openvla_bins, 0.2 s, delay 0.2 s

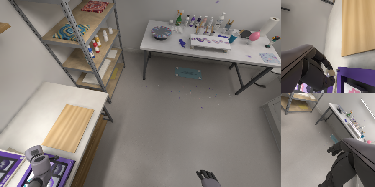R 323 483 611, 16 55 82, 3 -83 56, 96, tips 15 -12 123, 26 105 124, 5 106 125, -16 106 122, -40 102 103. L -689 408 777, -60 59 54, 50 81 -32, 6, tips 15 -31 124, 22 -61 126, 5 -43 68, -12 -41 60, -27 -39 54. Base. Camera 956, 0 -53 -85

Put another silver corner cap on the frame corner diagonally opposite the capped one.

128 128 128 128 128 128 255 128 128 128 128 128 128 128 128 128 128 128 128 128 128 128 128 128 128 128 128 128 0 128 128 128 128 128 128 128 128 128 128 128 128 128 128 128 128 128 128
